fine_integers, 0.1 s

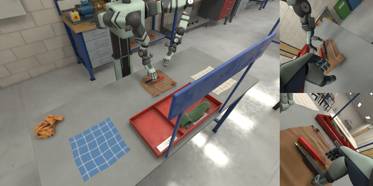R 413 -21 47, 1 0 -100, 100 4 1, 71, tips 12 -2 105, 18 81 105, 3 81 105, -11 81 102. L 365 166 66, 0 0 -100, -30 95 0, 27, tips 13 -20 105, 18 -59 105, 3 -59 105, -10 -60 102. Base. Camera 1082 -582 770, -58 39 -72, 57 82 -1
41268,-2122,4699,21669,22664,59,7060,1219,-235,10461,1769,8077,10535,325,8093,10539,-1062,8112,10224,36479,16615,6628,4756,-31044,27,2683,1265,-1977,10485,1787,-5894,10538,310,-5946,10512,-1044,-5991,10212,0,0,0

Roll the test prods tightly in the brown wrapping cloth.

41436,-1800,4676,21769,22568,38,7208,1226,-312,10459,1763,8141,10528,330,8178,10532,-1057,8188,10216,36483,16618,6623,4778,-31041,32,2672,1280,-1912,10454,1796,-5953,10537,319,-6019,10509,-1041,-5995,10209,21,0,0
